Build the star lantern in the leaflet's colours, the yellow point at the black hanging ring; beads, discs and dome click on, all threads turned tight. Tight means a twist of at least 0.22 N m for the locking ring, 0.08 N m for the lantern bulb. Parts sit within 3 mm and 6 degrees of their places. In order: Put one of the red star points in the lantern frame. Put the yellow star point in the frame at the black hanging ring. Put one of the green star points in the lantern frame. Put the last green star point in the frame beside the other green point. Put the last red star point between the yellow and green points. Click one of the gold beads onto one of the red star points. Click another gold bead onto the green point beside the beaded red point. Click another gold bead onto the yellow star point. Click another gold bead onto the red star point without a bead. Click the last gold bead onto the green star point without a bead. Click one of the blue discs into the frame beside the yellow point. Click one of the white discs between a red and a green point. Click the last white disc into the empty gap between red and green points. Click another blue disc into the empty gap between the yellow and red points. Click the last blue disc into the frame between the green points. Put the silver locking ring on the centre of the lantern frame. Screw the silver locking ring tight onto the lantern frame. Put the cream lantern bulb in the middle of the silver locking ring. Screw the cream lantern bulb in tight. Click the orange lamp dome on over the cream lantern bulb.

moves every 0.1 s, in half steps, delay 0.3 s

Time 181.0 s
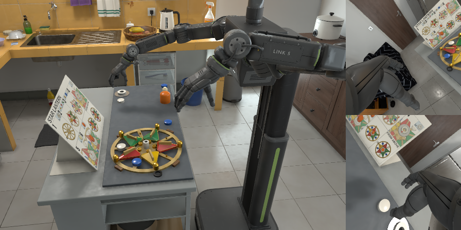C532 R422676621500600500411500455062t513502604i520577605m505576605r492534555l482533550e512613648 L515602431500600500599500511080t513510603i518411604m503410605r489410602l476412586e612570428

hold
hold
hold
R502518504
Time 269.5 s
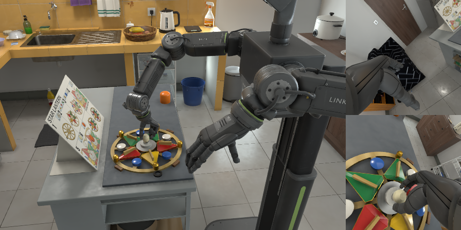C532 R469688511480596479568529567039t513513605i520565606m505564606r491534555l482533550e500599552 L521602369500600500599500511080t513510603i518411604m503410605r489410602l476412586e618570366

hold
Rt500503500i500497500m500496500
R502500501500502500500t500506500i500494500m500494500
Rm500494500
Rt500505500i500494500m500494500
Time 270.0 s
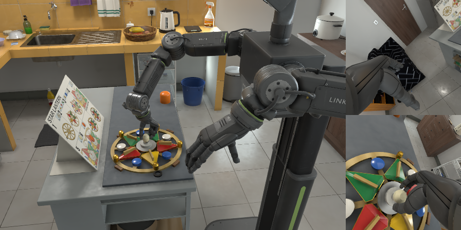C532 R469688511480596479567529568039t513513605i520565606m505564606r491534555l482533550e500599552 L521602369500600500599500511080t513510603i518411604m503410605r489410602l476412586e618570366

R502500501500502500500t499500500i500494500m500494500
R503500502500506500500t500501499i500498499m500498499
R502500501500526500500t500510498i499495499m500495498r500500499l500500499
R503500499500552500500t502521495i498492498m500492496r500500497l500500498
R504498498500588500500t502526492i498489497m500488495l501500498e501514506
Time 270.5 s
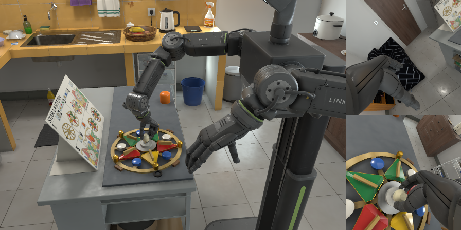C532 R469688511480596479568529568028t513518605i520558606m505558606r491534555l482533550e500599552 L521602369500600500599500511080t513510603i518411604m503410605r489410602l476412586e618570366

R505500496500620500500i498488496l501501498
R503500495500642500500t503525492i498487496m500487495r500500498l501501498e507510522
R503500495500652500500r500500498
R502500494500654500500r500500498l500500498
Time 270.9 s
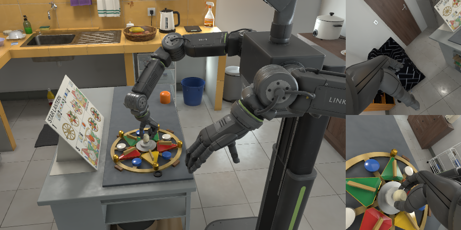C532 R469688511476596484581529551025t513520604i520557606m505557605r491534553l482533548e500601552 L521602369500600500599500511080t513510603i518411604m503410605r489410602l476412586e618570366

R499500494500656500500e511502541
R498500496500656500500r500500498l500500498
R497500498500658500500e513482545
R496500499498658499500
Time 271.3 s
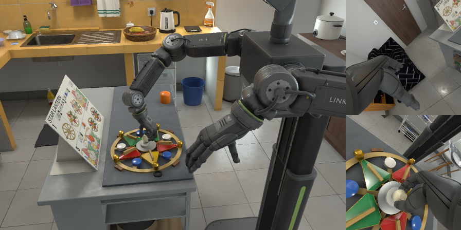C532 R469688511471596503595529491025t513520605i520557605m506557605r491534551l482534546e501602556 L521602369500600500599500511080t513510603i518411604m503410605r489410602l476412586e618570366

R496500499498658499500r500501498l500501498
R494500501497656501500e516480542
R495500504499656502500e517488540
R495500504499656502500e516498534
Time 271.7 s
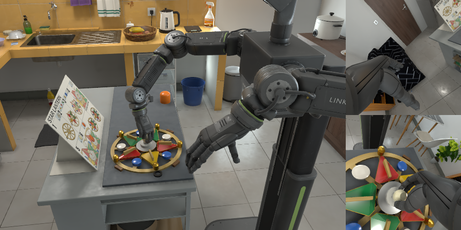C532 R468689510485595526549530418025t513520605i520557605m506557605r492534549l482534544e503600563 L521602369500600500599500511080t513510603i518411604m503410605r489410602l476412586e618570366

R496500507499656502500
R496500507499658502500m499487495r500501499
R497500508499658502500
R499500509501658503500
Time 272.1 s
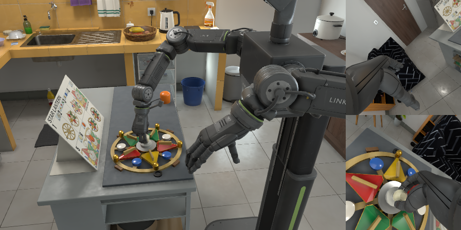C532 R468689510509595529472531409025t513520605i520557605m506557606r492535548l482535543e505598569 L521602369500600500599500511080t513510603i518411604m503410605r489410602l476412586e618569366

R501500510501658503500e497520491
R502500511502658504500e493522481
R503500509502656504500e490522475
R505500511503656502500e485518461
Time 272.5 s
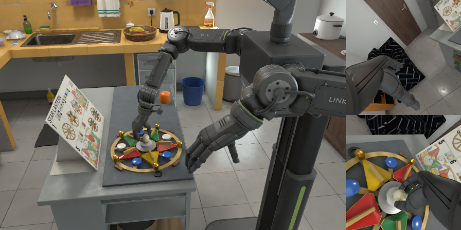C532 R468689511529595512414531459024t512520604i520557605m505557606r492536547l482535543e506598570 L521602369500600500599500511080t513510603i518411604m503410605r489410602l476412586e618569366

R506500509502656501500e482514452
R507500507503658499500e476492439
R510500507503658499500e475482433
R511500505503656499500e476476434
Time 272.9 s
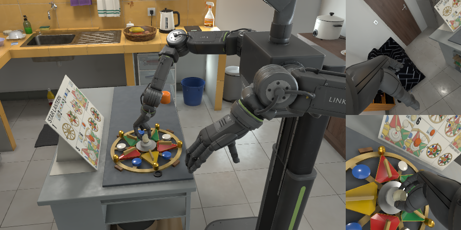C532 R468689511528595488412531537024t513520605i520557605m505557606r492536547l482535543e505602567 L521602369500600500599500511080t513510603i518411604m503410605r489410602l476412586e618570366

R509498504504648501500e480478436
R508498503503610499500e487484455
R506498502503566499500e490492467
hold
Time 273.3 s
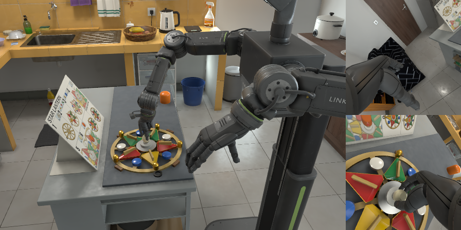C532 R468689511510595471469531590024t513520605i520557605m505557605r492536547l482535543e502600559 L521602369500600500599500511080t513510603i518411604m503410605r489410602l476412586e618570366

hold
hold
hold
Rt502519495i499490498m500491497
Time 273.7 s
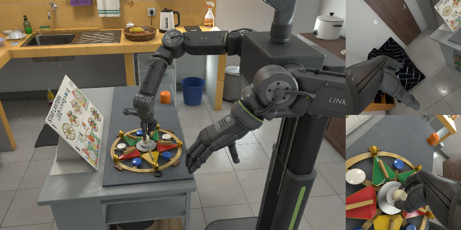C532 R468689511496595471514530594024t513520605i520557605m505557606r492536547l482535543e500598553 L521602369500600500599500511080t513510603i518411604m503410605r489410602l476412586e618570366

R502498501500494500500t501506499i500497499m500497499
R501500503500476500500t500499500i500501500m500501500
R499500502500450500500t500499500m500501500
R496500502500412500500t500498500i499502500m500502500e502482511
R494500501500380500500t500498500i500502500m500502500
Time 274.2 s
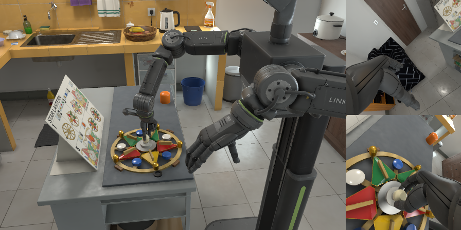C532 R468689511496596471514529595026t513519605i520558606m505557606r492536547l482535543e500598553 L521602369500600500599500511080t513510603i518411604m503410605r489410602l476412586e618570366

R496500499498358499500t499495500i500505500m500506500r500499501l500500501e508490534
R495498497499348502500i500505500r500498503l501498502e517506557
R498498496499344502500t499497500r500499505l500499503e522518568
R498498496499344502500r500499504l501498504
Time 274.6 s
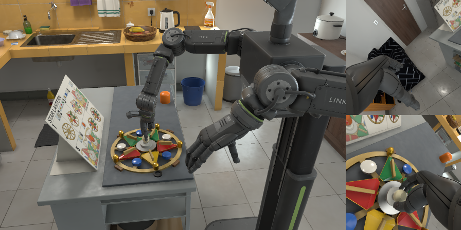C532 R468689511510596472471530591031t513517605i520560606m505560606r492536547l482535543e500596554 L521602369500600500599500511080t513510603i518411604m503410605r489410602l476412586e618570366

R499498497499342502500l500499505e521512555
R501498496499342502500t500501500m501500500r500500502e522514550
R502498494497342501500r500500502
R503498495497344501500e515512532
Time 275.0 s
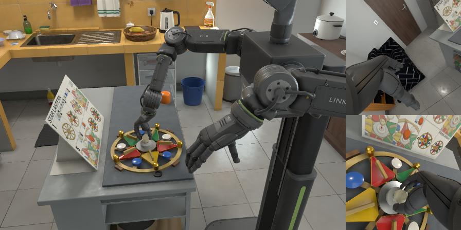C532 R468689511528595488413530540039t512513605i519565606m505565606r492534552l482533546e503597563 L521602369500600500599500511080t513510603i518411604m503410605r489410602l476412586e618570366

R505498496497344501500r500500502
R505498496496344502500
R505498496496344502500l500500501
R507498497496344502500r500500501
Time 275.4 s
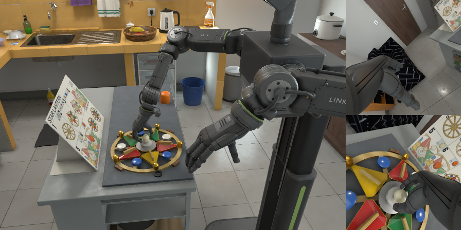C532 R468689510528595512413531462038t513514605i519565606m505565606r492534554l482532549e506598569 L521602369500600500599500511080t513510603i518411604m503410605r489410602l476412586e618570366

R507498500496344499500
R507498500496342499500
R509498501497340498500e492536468
R511498502496340499500e485528457
